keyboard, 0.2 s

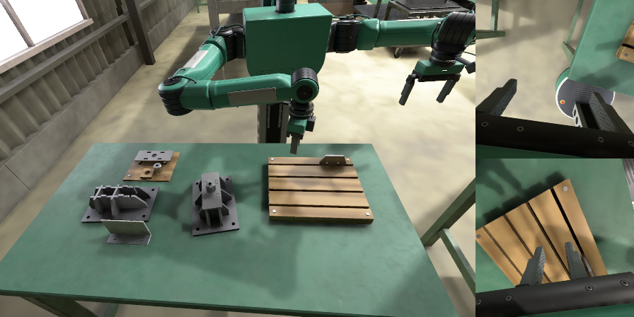R 153 511 593, -1 100 0, 36 0 93, 31. L 565 427 696, 0 100 1, -100 0 -3, 110. Base. Camera 1476, -4 68 73, 100 6 0

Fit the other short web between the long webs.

R> d46 f1 w7 q4 z2
